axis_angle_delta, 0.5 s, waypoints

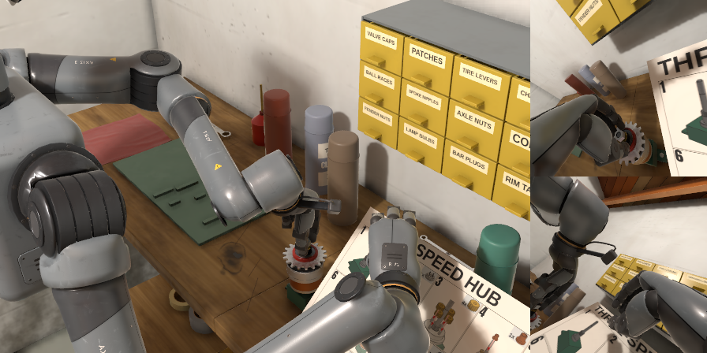R 472 -360 1130, 62 55 -56, 40 39 83, 12, tips 17 32 124, 25 61 124, 6 61 124, -14 61 121. L 447 -199 1042, 1 -1 -100, -79 -62 0, 21, tips 17 -28 123, 25 -66 125, 6 -65 125, -13 -40 66. Base. Camera -139 -918 1780, 48 69 -54, 80 -60 -5

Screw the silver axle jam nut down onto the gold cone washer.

right position: 0.0 0.1 0.0; thumb: 0.0 0.0 0.0; index: 0.0 0.0 0.0; middle: 0.0 -0.1 0.0; ring: 0.0 0.0 0.0
left position: 0.0 0.2 0.0; rotation: 0.39 0.22 0.89 1.1; gripper: 1.1; thumb: 0.0 -0.5 0.0; index: -0.1 0.7 0.0; middle: 0.0 0.5 0.0; ring: 0.0 0.0 0.0
base: 0.0 0.0 0.0
